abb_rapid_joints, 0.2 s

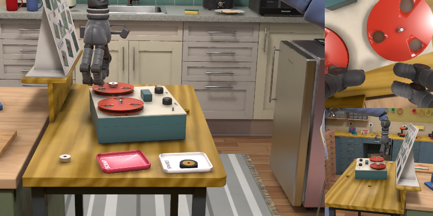R joints 118 13 -108 89 -79 27 73, 797 46 142, 1 0 -100, -2 100 0, 39, tips 0 -31 158, 15 30 160, -15 30 160. Torso joints 549. Base. Camera 355 1443 512, 18 -94 -29, -98 -19 2
MoveAbsJ [118.0,12.8,-107.8,88.6,-79.4,26.9,72.9], vmax, fine, tool0;
g_MoveTo 38.5;
Set_thumb [0.0,-31.3,158.1];
Set_index [15.2,29.9,160.0];
Set_middle [-15.2,29.5,160.1];
Set_torso [548.6];
Set_base [0.0,0.0,0.0];

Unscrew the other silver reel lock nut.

MoveAbsJ [119.4,16.0,-110.0,91.2,-78.5,27.6,95.3], vmax, fine, tool0;
g_MoveTo 38.3;
Set_thumb [0.0,-31.2,158.2];
Set_index [15.2,30.2,159.8];
Set_middle [-15.2,29.4,160.2];
Set_torso [550.1];
